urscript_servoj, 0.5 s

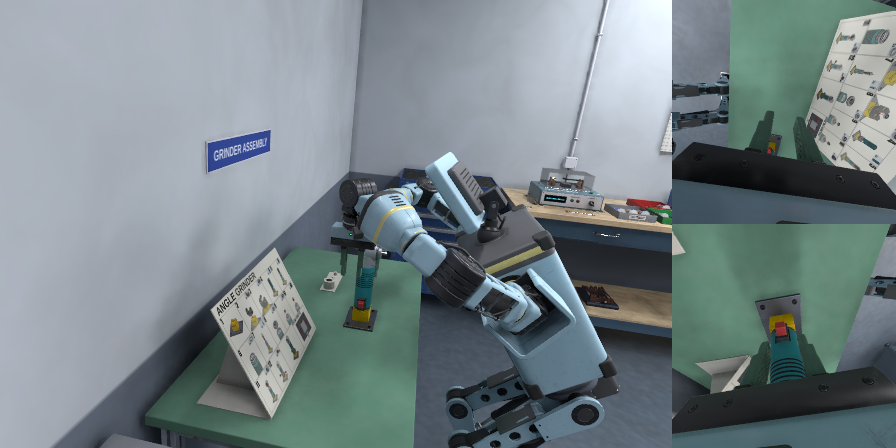R joints 154 31 -113 101 -54 63 145, 510 -73 147, -2 34 -94, -100 -6 0, 37. L joints 162 45 -100 82 -65 111 128, 522 311 311, 0 0 -100, 100 -2 0, 29. Torso joints 291. Base. Camera 393 1324 755, 17 -94 -30, -98 -19 7
servoj([2.6936, 0.5460, -1.9722, 1.7596, -0.9489, 1.0960, 2.5328]) # right
rq_move(169) # right
servoj([2.8340, 0.7924, -1.7381, 1.4386, -1.1431, 1.9398, 2.2385]) # left
rq_move(188) # left
set_torso([0.291])
set_base([0.000, 0.000, 0.0000])

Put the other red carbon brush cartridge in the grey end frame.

servoj([2.7037, 0.6010, -1.7181, 1.6934, -0.9554, 1.5349, 2.2827]) # right
rq_move(163) # right
